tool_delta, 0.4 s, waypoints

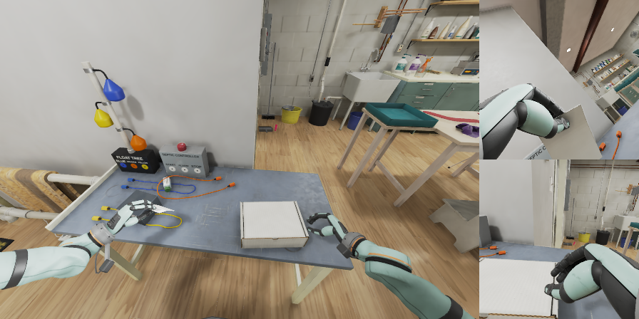R 232 504 279, -62 70 34, 31 -17 93, 13, tips 13 27 105, 17 52 105, 4 52 105. L -296 459 311, 56 55 62, -27 83 -49, 0, tips 13 -37 103, 16 -45 105, 4 -44 105. Base. Camera 645, -1 62 78, 100 1 0

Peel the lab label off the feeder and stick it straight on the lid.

R500502501500500499501t499500500i500500500m500500500 L579469560504496489500t500488495i500513494m500506497 B500500500
